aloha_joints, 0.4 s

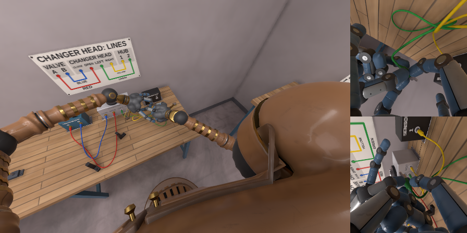R joints 91 35 -118 129 11 -43 -109, 658 -107 156, 82 43 -39, -57 56 -60, 0, tips 0 27 136, 16 0 180, 0 -25 92, -15 0 179. L joints 32 79 -104 95 105 -38 -54, 680 -112 153, 0 -70 -71, 24 69 -68, 6, tips 0 13 162, 115 0 177, -1 -12 161, -115 0 177. Torso joints 394. Base. Camera 102 -33 809, 52 -25 -81, -44 -90 0
[0.551, 1.381, -1.819, 1.651, 1.837, -0.664, -0.942, 0.03, 0.000, 0.013, 0.162, 0.115, 0.000, 0.177, -0.001, -0.012, 0.161, -0.115, 0.000, 0.177, 1.590, 0.618, -2.058, 2.252, 0.199, -0.749, -1.900, 0.00, 0.000, 0.027, 0.136, 0.016, 0.000, 0.180, 0.000, -0.025, 0.092, -0.015, 0.000, 0.179, 0.394, 0.000, 0.000, 0.000]

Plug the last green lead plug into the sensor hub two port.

[0.551, 1.381, -1.819, 1.651, 1.837, -0.664, -0.942, 0.00, 0.000, 0.006, 0.157, 0.115, 0.000, 0.177, -0.001, -0.003, 0.154, -0.115, 0.000, 0.177, 1.590, 0.617, -2.058, 2.252, 0.199, -0.749, -1.900, 0.00, 0.000, 0.034, 0.122, 0.005, -0.001, 0.177, 0.000, -0.023, 0.104, -0.002, -0.001, 0.174, 0.394, 0.000, 0.000, 0.000]
